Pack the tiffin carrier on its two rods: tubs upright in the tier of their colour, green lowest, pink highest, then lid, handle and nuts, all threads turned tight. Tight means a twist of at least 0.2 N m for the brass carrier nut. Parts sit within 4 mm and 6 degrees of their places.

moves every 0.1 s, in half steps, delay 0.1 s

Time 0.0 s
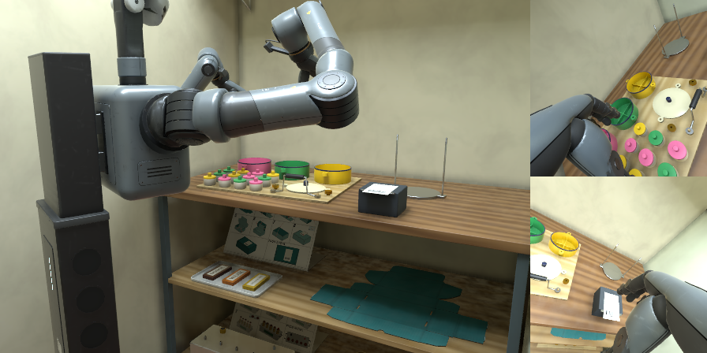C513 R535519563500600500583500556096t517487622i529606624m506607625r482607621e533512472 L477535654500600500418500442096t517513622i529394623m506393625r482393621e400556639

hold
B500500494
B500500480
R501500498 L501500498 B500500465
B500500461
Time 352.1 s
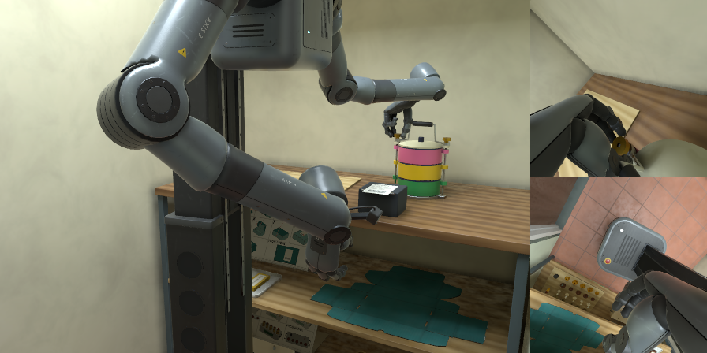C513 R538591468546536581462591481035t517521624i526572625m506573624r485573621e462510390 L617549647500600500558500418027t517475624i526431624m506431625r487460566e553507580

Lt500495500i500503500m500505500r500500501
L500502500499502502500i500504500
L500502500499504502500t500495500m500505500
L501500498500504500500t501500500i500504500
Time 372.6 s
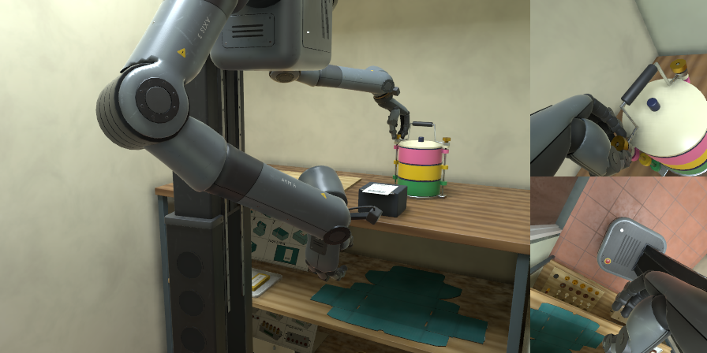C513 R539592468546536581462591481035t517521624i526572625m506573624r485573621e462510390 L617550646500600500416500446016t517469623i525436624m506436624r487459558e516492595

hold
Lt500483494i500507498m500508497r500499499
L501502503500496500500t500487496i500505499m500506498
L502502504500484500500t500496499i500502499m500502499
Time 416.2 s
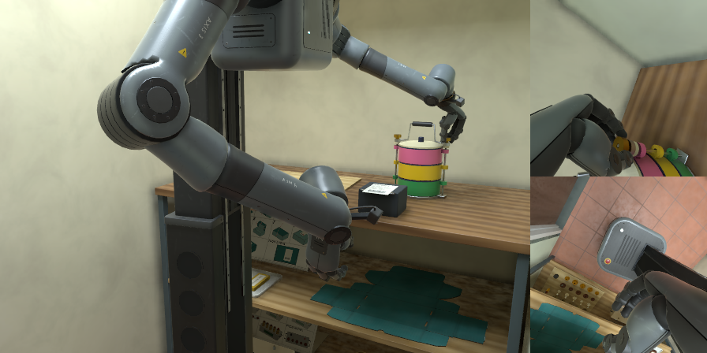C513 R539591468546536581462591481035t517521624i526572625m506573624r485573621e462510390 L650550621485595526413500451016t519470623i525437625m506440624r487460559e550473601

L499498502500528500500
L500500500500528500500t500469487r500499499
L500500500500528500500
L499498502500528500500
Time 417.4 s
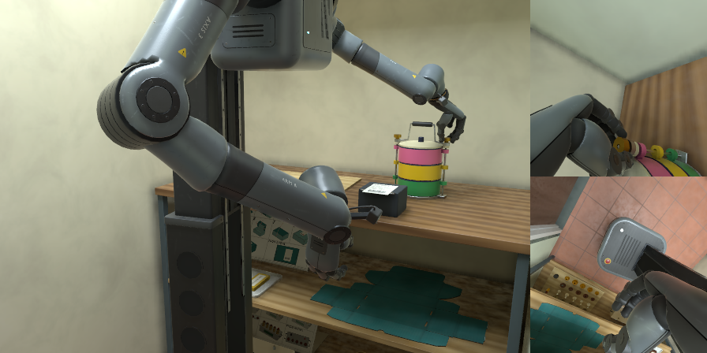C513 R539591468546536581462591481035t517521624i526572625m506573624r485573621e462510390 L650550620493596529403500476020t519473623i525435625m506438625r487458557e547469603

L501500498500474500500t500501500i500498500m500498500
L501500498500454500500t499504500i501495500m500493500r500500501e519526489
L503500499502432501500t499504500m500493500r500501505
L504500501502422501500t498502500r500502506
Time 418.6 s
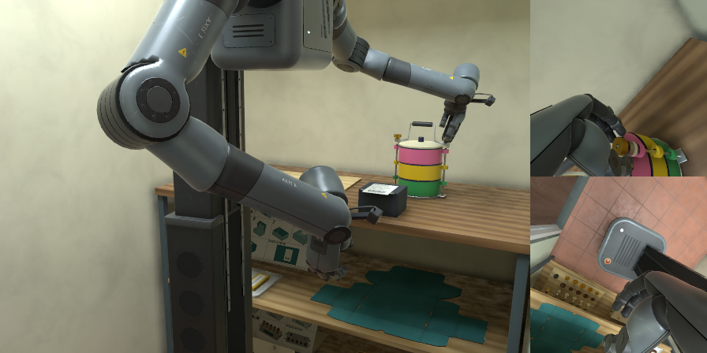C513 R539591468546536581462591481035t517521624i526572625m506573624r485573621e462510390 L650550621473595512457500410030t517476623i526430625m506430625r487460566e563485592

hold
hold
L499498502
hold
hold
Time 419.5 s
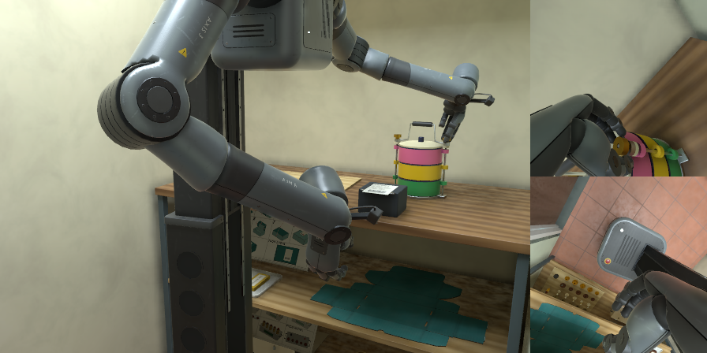C513 R539592468546536581462591481035t517521624i526572625m506573624r485573621e462510390 L650550621473595513457500410024t517474623i525434625m506434625r487460566e563485592

Lt500496500i500502499m500505500
L498500499500504500500m500505500
L499500497500508500500t500502500m500505500
L499500497500518500500t500494499i500506499m500503499e487484513
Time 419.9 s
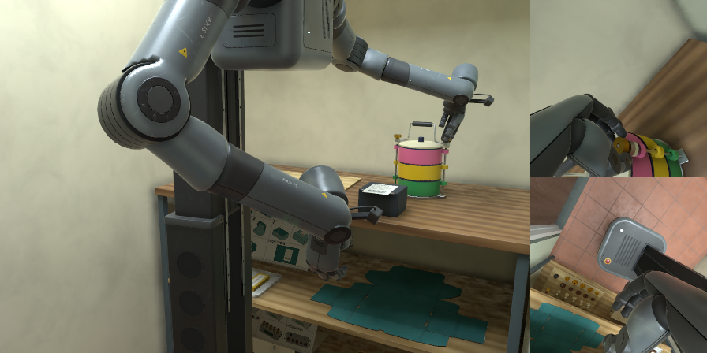C513 R539592468546536581462591481035t517521624i526572625m506573624r485573621e462510390 L650550621474596514455501411020t517472624i525434625m506437626r487460566e562484592

L498500499500528500500t502481494i499512497m500509495r500500498
L498500496500532500500t503470489i499516495m500513493r500500497
L499500497500532500500t502477492i499513496m500511495
L501500498498520499500t501476491i499514495m500511494r500500497
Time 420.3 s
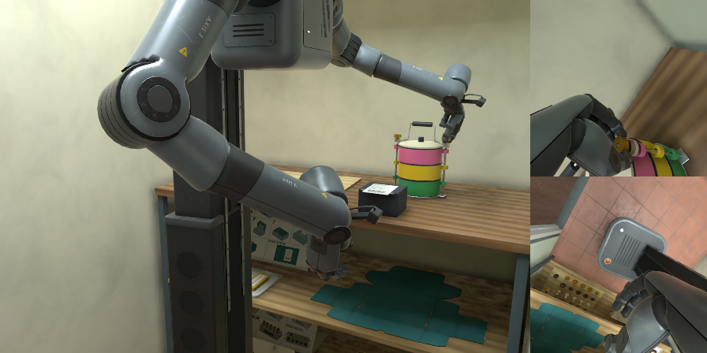C513 R539591468546536581462591481035t517521624i526572625m506573624r485573621e463510390 L650550621477595520436501423016t519470623i525436625m506439624r487460564e557480596

L501500498t501473489i499516494m500513493r500500497
L501500498500502500500t501470487i499518493m500514493
Li498519493r500500497
L503500499500502500500
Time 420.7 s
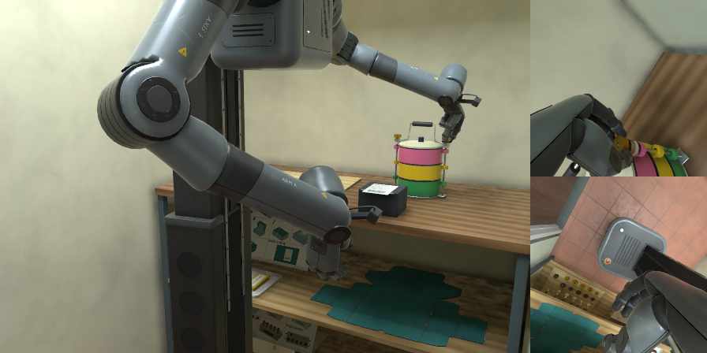C513 R539591468546536581462591481035t517521624i526572625m506573624r485573621e463510390 L650550621478596520434501425015t519469623i525436625m506439624r487460560e556480597

L501500498500512500500t500470487r500499497
L501500498500522500500
L501500498500518500500
Lr500499499
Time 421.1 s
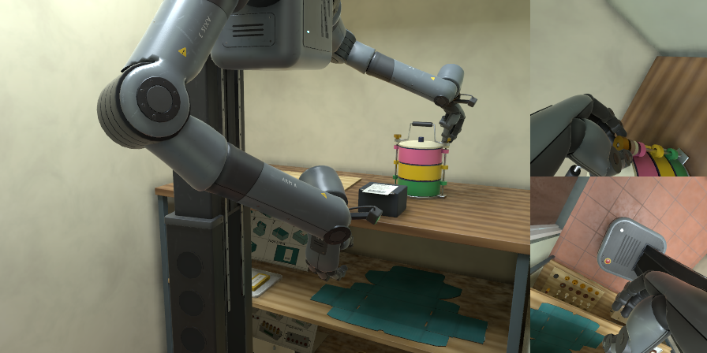C513 R538591468546536581462591481035t517521624i526572625m506573624r485573621e462510390 L650550621481596522426501433015t519469623i525435625m506439624r487459558e554478598

hold
hold
L501500498499512502500
L501500498499524502500
L501500498500528500500
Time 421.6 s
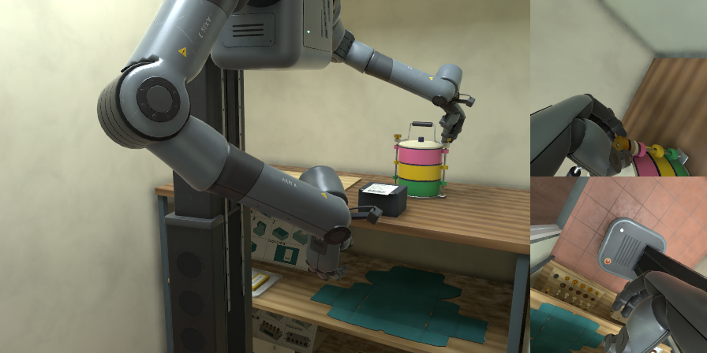C513 R539591468546536581462591481035t517521624i526572625m506573624r485573621e462510390 L650550621481596523422500437015t519469623i525435625m506439624r487458557e552476599

L501500498500526500500
L501500498500516500500t499470487r500499499
hold
hold
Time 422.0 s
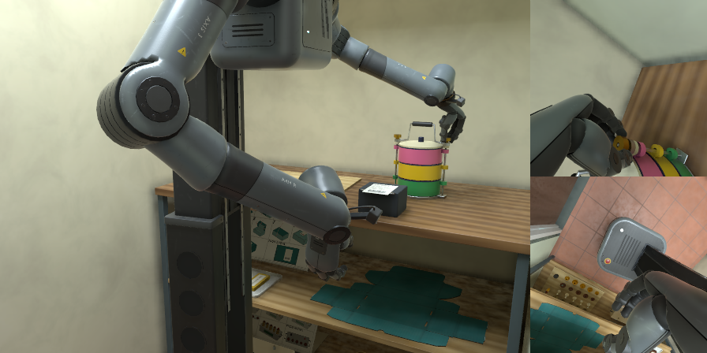C513 R538591468546536581462591481035t517521624i526572625m506573624r485573621e462510390 L650550621485596525414500449015t519469623i525436625m506439624r486457556e550474600

L500500500500512500500
L500500500500522500500
L500500500500524500500
L500500500500522500500
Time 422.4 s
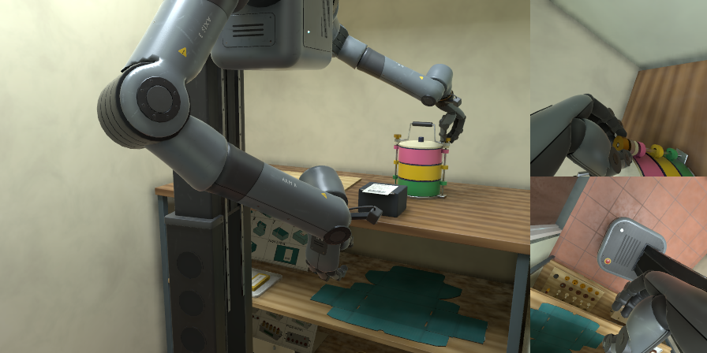C513 R539591468546536581462591481035t517521624i526572625m506573624r485573621e462510390 L650550620488596527409500458016t518469623i525436625m506439624r486457556e548472602

L500500500500514500500
hold
hold
L500500500500514500500e499484504
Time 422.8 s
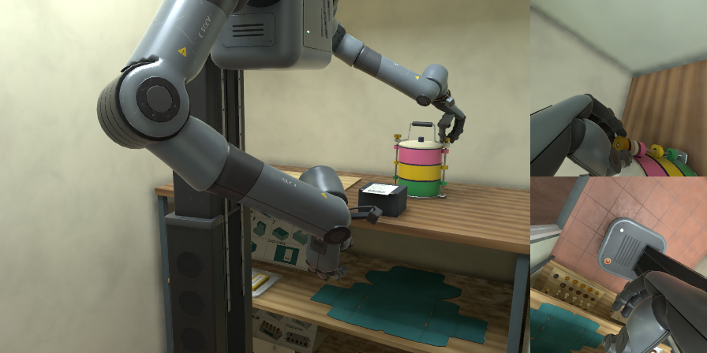C513 R539591468546536581462591481035t517521624i526572625m506573624r485573621e462510390 L650550620490596528406500465016t518469623i525436625m506439624r486457556e547471602

L500500500500524500500t498471487
L500500500500518500500
hold
hold
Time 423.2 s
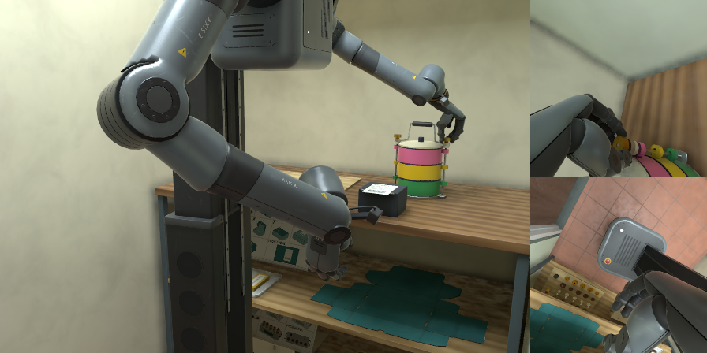C513 R539591468546536581462591481035t517521624i526572625m506573624r485573621e462510390 L650550620493596529403501475016t518469623i525436625m506439624r486457556e546469603

L501500498502498501500t498477491i499515495m500510495
L504500498t499492498i500505499m500504499
L504500498500498500500t500501500i500499500m500499500
L502500497500496500500t500501500i500498500
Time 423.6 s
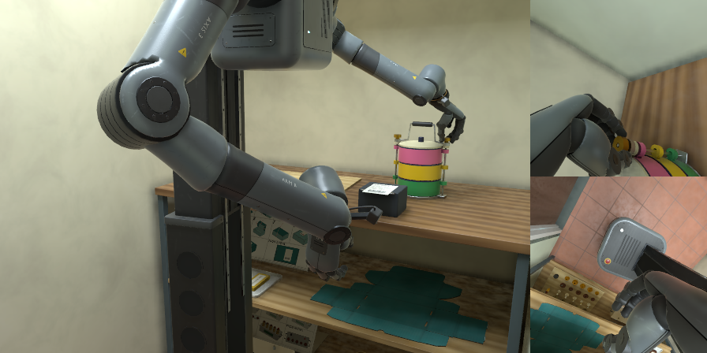C513 R539591468546536581462591481035t517521624i526572625m506573624r485573621e462510390 L650550620492595529404501473017t518471623i525435625m506438625r486457556e547469603

L502500497500484500500t500501500i500498500m500498500
L501500498499464502500t500501500i500498500m500498500
L503500499499428502500t500504500i500496500m500494500r500501502
L504500501500400500500t499504500i500497500m500493499r500501505
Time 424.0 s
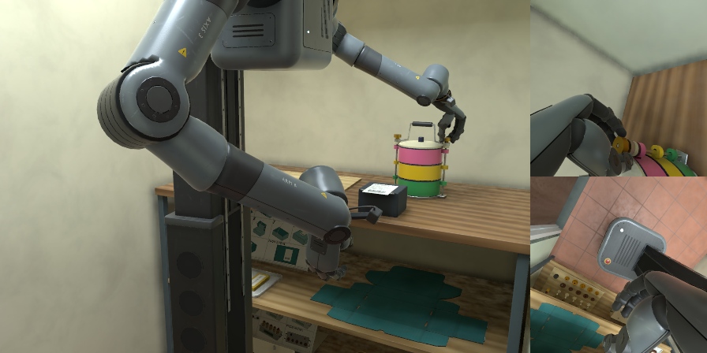C513 R539591468546536581462591481035t517521624i526572625m506573624r485573621e462510390 L650550620486596526412500453022t518473623i525433625m506435625r486457556e551475600

L506500502502400501500m500496500r500501505
L504500501503418502500m500499500r500501505e571540452
L500500500502450501500r500501505
L497498501r500501505
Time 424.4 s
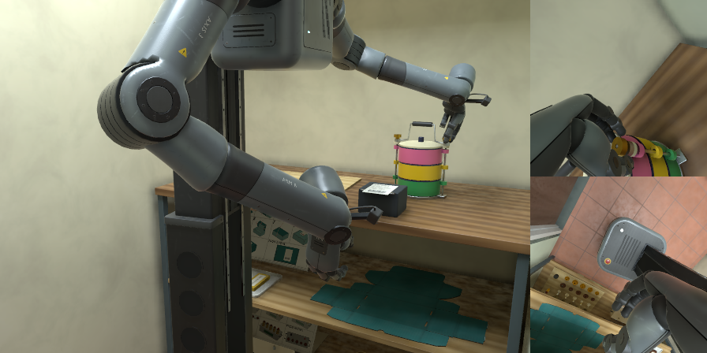C513 R539592468546537581462590481035t517521624i526572625m506573624r485573621e462510390 L651550620474596512459500409030t517476623i526430625m506430625r487459562e564484591

hold
hold
hold
L503500499
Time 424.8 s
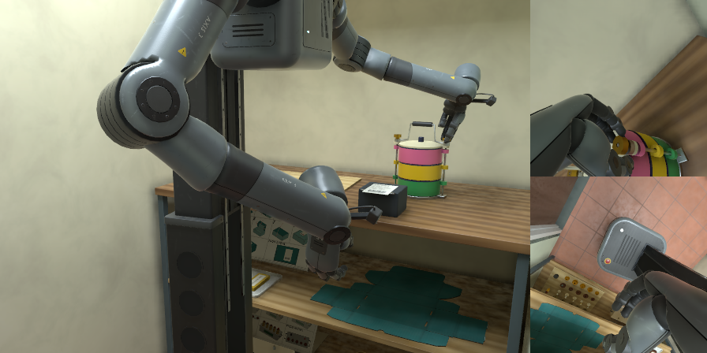C513 R538591468546536581462591481035t517521624i526572625m506573624r485573621e462510390 L650550621473596511462500407030t517476623i526430625m506430625r487460566e564485591

L503500502t500496501i499506500m500505500
L502500504502500501500
L499500504t500496500i499506500m500505500
L499500502t500495500i499506500m500505500
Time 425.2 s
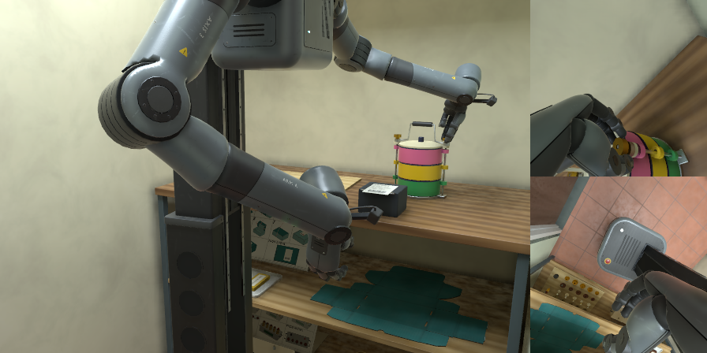C513 R539592468546536581462591481035t517521624i526572625m506573624r485573621e462510390 L651550621473595512462501407022t517474624i525435625m506435625r487460566e565485591

L498500499500502500500t499499500i500501500m500505500
L498500499500504500500m500506500
L498500499500512500500t500492498i499507498m500504498
L498500499500524500500t502479493i499513496m500508495r500500498
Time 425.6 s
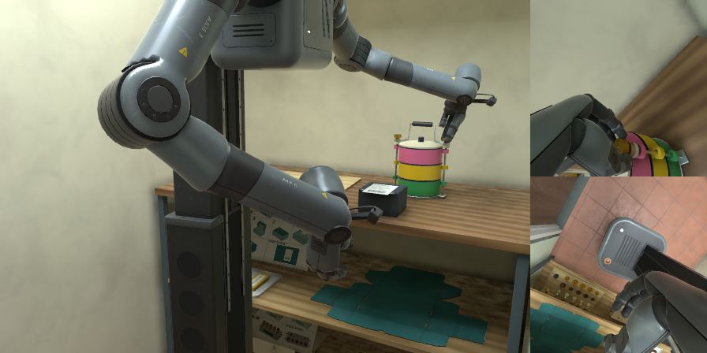C513 R539592468546536581462591481035t517521624i526572625m506573624r485573621e462510390 L651550621473595513460501408020t517474624i525436625m506438626r487460566e563484592

L497500498499532502500t503473490i499515495m500510494r500500497
L498500499499534502500t503472490i499515495m500511495
L500500500498526499500t502474491r500500497
Lt501472489i499518493m500512494r500500497
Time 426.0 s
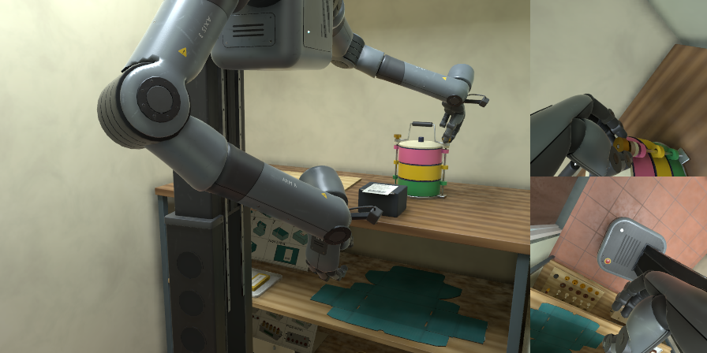C513 R539591468546536581462591481035t517521624i526572625m506573624r485573621e462510390 L650550621476595518440500420016t519471623i525437625m506439624r487460564e558481596

L501500498500504500500t501469487i498520492m500514493
L503500499t500467486i498521492r500500497
hold
L500500500500506500500r500499497
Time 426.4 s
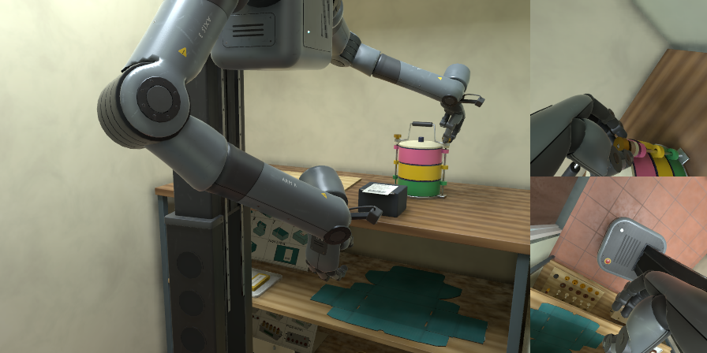C513 R539591468546536581462591481035t517521624i526572625m506573624r485573621e463510390 L650550621476595519438500422016t520470623i525437625m506439624r487459560e558481596

L500500500500514500500
L502500501500516500500
Lr500499499
hold
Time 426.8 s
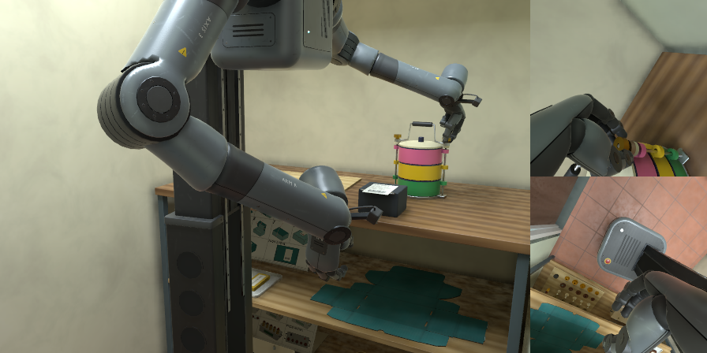C513 R538591468546536581462591481035t517521624i526572625m506573624r485573621e462510390 L650550621478595520432500427015t520470623i525437625m506439624r487458558e556480597

hold
Lt499483495i499511497m500507497
Lt500499500i500500501m500501500
L502500501t500501500i500499500m500499500
Lt499501500i500499500m500498500
Lt499501499i500498499m500498499
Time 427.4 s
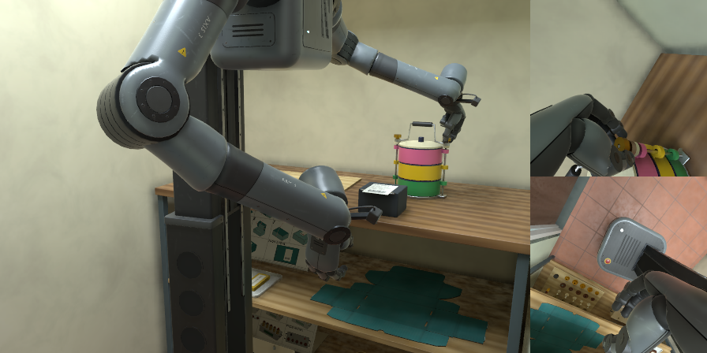C513 R538591468546536581462591481035t517521624i526572625m506573624r485573621e462510390 L650550621478595521432500427020t521473624i525435626m506438625r487458557e556479597

L500500500t499502499i500497499m500498499
Lt498505499i501494499m500493499r500501504
Lt497505500i500496500m500494500r500502506
Lt498502501r500502507
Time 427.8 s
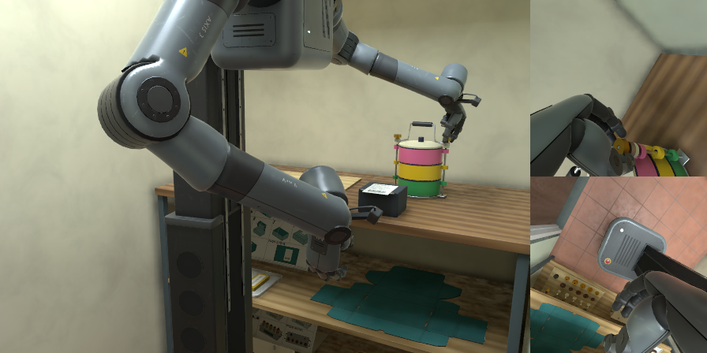C513 R539592468546536581462591481035t517521624i526572625m506573624r485573621e462510390 L651550621478595521431500427028t519476623i526431625m506433624r487458559e556479597

Lt499499501r500501505
Lt499498500r500500503
Lr500500502
hold
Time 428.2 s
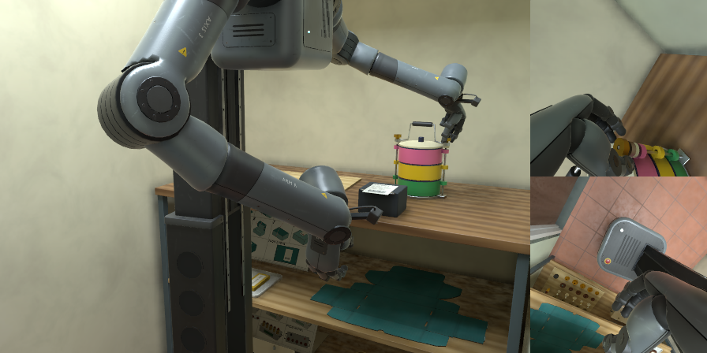C513 R539591468546536581462591481035t517521624i526572625m506573624r485573621e462510390 L650550621478595521432500427030t517476623i526430625m506430624r487460566e556479597

Lr500500501
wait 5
L499500497
hold
hold
hold
hold
L500498500
L500484500
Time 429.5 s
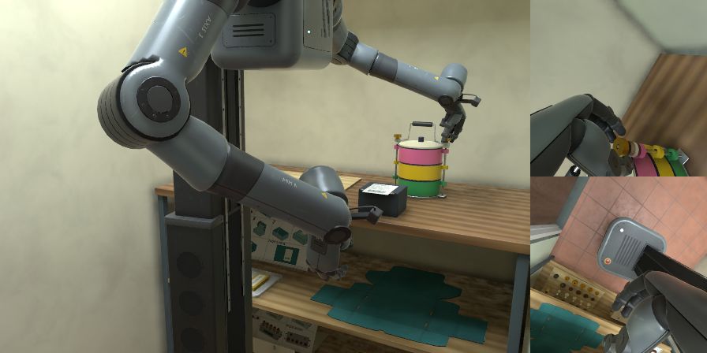C513 R539591468546536581462591481035t517521624i526572625m506573624r485573621e462510390 L650550621478595521432500427030t517476623i526430625m506430624r487460567e556479597

L500462500
L501448488e497468512
L506440466
L510450442
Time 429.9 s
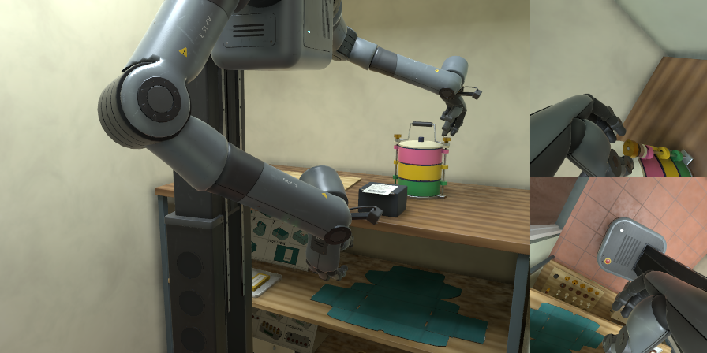C513 R539592468546536581462591481035t517521624i526572625m506573624r485573621e462510390 L651542619478595521431500427030t517476623i526430625m506430624r487460567e555474599

L516464419
L518478413
L520482414
L516484426
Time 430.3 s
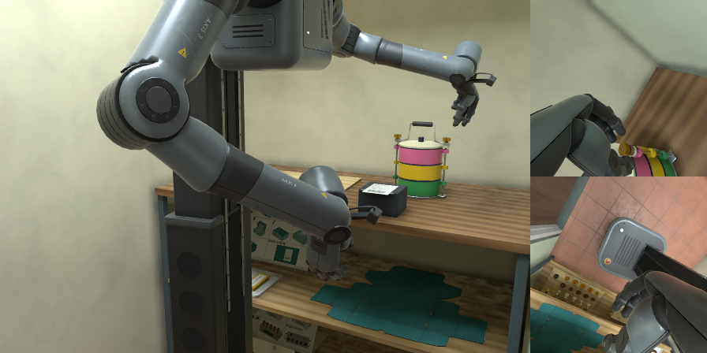C513 R539592468546536581462591481035t517521624i526572625m506573624r485573621e462510390 L655534599478595521432501427030t517476623i526430625m506430624r487460567e561476596

L511488445
L505494467e514500493
hold
hold
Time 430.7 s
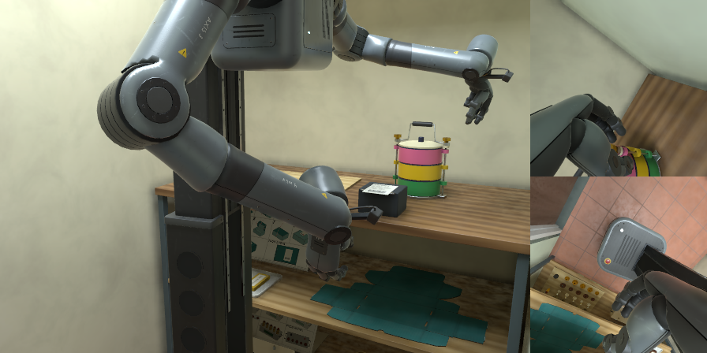C513 R539592468546536581462591481035t517521624i526572625m506573624r485573621e462510390 L656532591478595521432500427030t517476623i526430625m506430624r487460567e564477594

hold
hold
hold
hold
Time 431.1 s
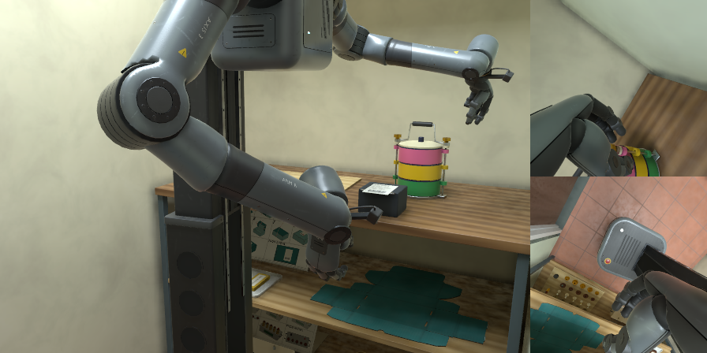C513 R539591468546536581462591481035t517521624i526572625m506573624r485573621e462510390 L656532591478595521432500427030t517476623i526430625m506430624r487460567e564477595

L498498499
hold
L500500500
hold
hold
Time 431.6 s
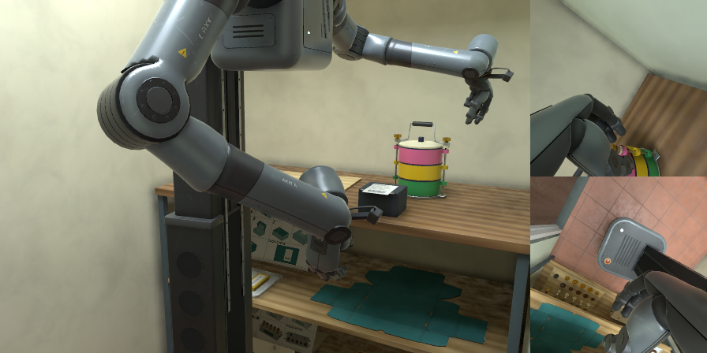C513 R539591468546536581462591481035t517521624i526572625m506573624r485573621e462510390 L656532591478595521432500427030t517476623i526430625m506430624r487460567e564477595

hold
hold
hold
hold
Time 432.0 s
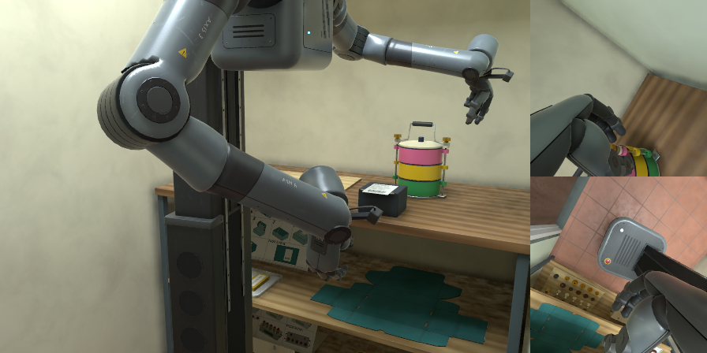C513 R539592468546536581462591481035t517521624i526572625m506573624r485573621e462510390 L656532591478595521432500427030t517476623i526430625m506430624r487460567e564477595

done
